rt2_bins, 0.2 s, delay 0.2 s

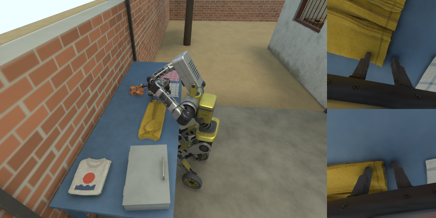R 471 -113 17, -2 9 -100, 27 -96 -9, 44. L 333 -142 17, -2 9 -100, 27 -96 -9, 44. Base. Camera -150 1060 1013, 30 -70 -65, -93 -38 -1

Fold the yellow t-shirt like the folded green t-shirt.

0 128 128 128 128 128 128 154 128 128 128 128 128 128 154 128 128 128
